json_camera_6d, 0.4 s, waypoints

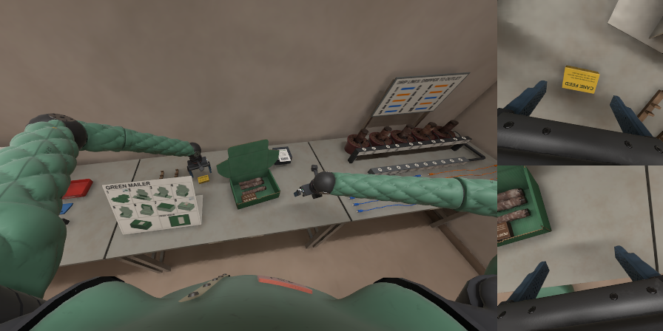R 294 131 835, 0 31 95, 97 -24 8, 110. L -307 50 1077, 0 65 76, -95 25 -20, 106. Base. Head 0 50. Camera 936, 0 -64 -77
{"right": {"position": [0.294, 0.131, 0.835], "rotation": [-0.257, -0.920, 0.296, 0.966, -0.245, 0.080], "gripper": 0.110}, "left": {"position": [-0.307, 0.050, 1.077], "rotation": [0.320, 0.723, -0.612, -0.947, 0.247, -0.204], "gripper": 0.106}, "base": [0.000, 0.000, 0.000], "head": [0.004, 0.871]}

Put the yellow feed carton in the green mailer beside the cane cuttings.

{"right": {"position": [0.294, 0.131, 0.835], "rotation": [-0.258, -0.920, 0.296, 0.966, -0.245, 0.080], "gripper": 0.110}, "left": {"position": [-0.304, 0.090, 1.117], "rotation": [0.336, 0.725, -0.601, -0.942, 0.255, -0.219], "gripper": 0.106}, "base": [0.000, 0.000, 0.000], "head": [0.005, 0.871]}
